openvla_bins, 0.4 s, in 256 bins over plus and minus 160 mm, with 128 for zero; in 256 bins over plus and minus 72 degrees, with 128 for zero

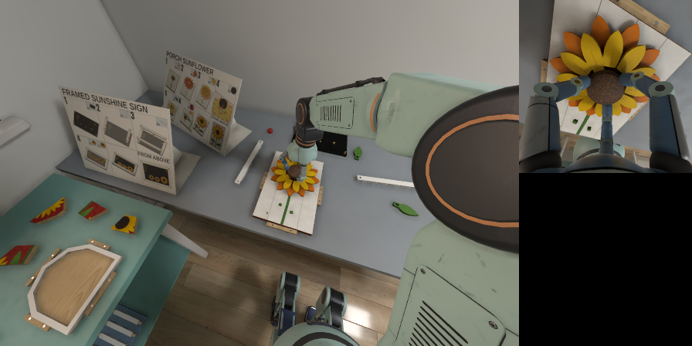R 134 -10 635, 0 56 83, 92 33 -22, 50, tips 0 -33 146, 30 13 146, -27 19 146. Base. Camera 574, 0 -56 -83

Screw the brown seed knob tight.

128 128 128 128 125 124 88 128 112 133 149 136 136 111 142 135 128 128 128
